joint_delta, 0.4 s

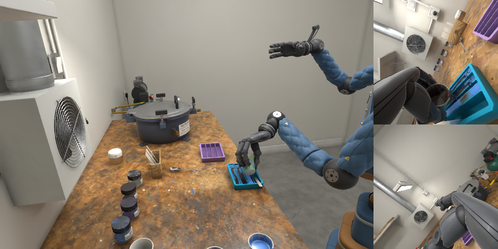R joints 45 38 -20 124 -99 48 -96, 450 -77 450, -16 99 -2, 99 15 -2, 96, tips 17 -13 122, 29 106 124, 6 107 125, -18 107 121. L joints 19 5 -28 100 -61 -116 43, 440 303 69, -20 58 -79, -58 -72 -38, 38, tips 17 -17 124, 26 -71 125, 6 -71 125, -14 -64 121. Torso joints 459. Camera 117 1024 529, 60 -72 -35, -78 -62 -7

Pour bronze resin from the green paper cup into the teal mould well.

R500500500500500500500500 L479489527518478523480485t500497499i500502500m500501500r500499500
